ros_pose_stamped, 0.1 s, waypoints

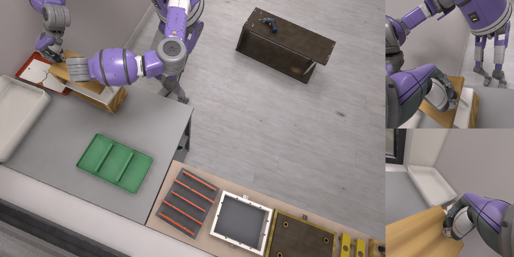R 556 -70 989, 1 0 -100, 74 -67 1, 24, tips 14 27 124, 22 65 126, 3 67 126, -12 59 122. L 485 145 988, 0 -1 -100, 50 87 -1, 25, tips 17 -26 124, 22 -66 126, 4 -66 125, -13 -60 122. Base. Camera 621 741 1721, -28 -22 -94, -67 74 3
right_pose: {position: {x: 0.5563, y: -0.0698, z: 0.9892}, orientation: {x: 0.914, y: 0.405, z: 0.003, w: 0.002}}
right_gripper: {position: 0.0241}
right_thumb: {thumb_x: 0.0142, thumb_y: 0.0269, thumb_z: 0.1244}
right_index: {index_x: 0.0216, index_y: 0.0648, index_z: 0.1263}
right_middle: {middle_x: 0.0035, middle_y: 0.0672, middle_z: 0.1256}
right_ring: {ring_x: -0.0124, ring_y: 0.0588, ring_z: 0.1218}
left_pose: {position: {x: 0.4852, y: 0.1449, z: 0.9884}, orientation: {x: -0.258, y: -0.966, z: 0.003, w: 0.001}}
left_gripper: {position: 0.0246}
left_thumb: {thumb_x: 0.0166, thumb_y: -0.0263, thumb_z: 0.1240}
left_index: {index_x: 0.0219, index_y: -0.0659, index_z: 0.1255}
left_middle: {middle_x: 0.0035, middle_y: -0.0660, middle_z: 0.1252}
left_ring: {ring_x: -0.0128, ring_y: -0.0598, ring_z: 0.1217}
base: {forward: 0.0000, left: 0.0000, turn_left: 0.000}

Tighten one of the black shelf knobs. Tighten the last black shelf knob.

right_pose: {position: {x: 0.5551, y: -0.0696, z: 0.9889}, orientation: {x: 0.820, y: 0.573, z: 0.000, w: -0.001}}
right_gripper: {position: 0.0318}
right_thumb: {thumb_x: 0.0148, thumb_y: 0.0217, thumb_z: 0.1244}
right_index: {index_x: 0.0216, index_y: 0.0725, index_z: 0.1262}
right_middle: {middle_x: 0.0035, middle_y: 0.0733, middle_z: 0.1256}
right_ring: {ring_x: -0.0125, ring_y: 0.0681, ring_z: 0.1218}
left_pose: {position: {x: 0.4854, y: 0.1448, z: 0.9891}, orientation: {x: -0.071, y: -0.997, z: -0.001, w: 0.003}}
left_gripper: {position: 0.0327}
left_thumb: {thumb_x: 0.0155, thumb_y: -0.0202, thumb_z: 0.1241}
left_index: {index_x: 0.0220, index_y: -0.0729, index_z: 0.1255}
left_middle: {middle_x: 0.0035, middle_y: -0.0728, middle_z: 0.1251}
left_ring: {ring_x: -0.0128, ring_y: -0.0690, ring_z: 0.1217}
base: {forward: 0.0000, left: -0.0005, turn_left: -0.001}
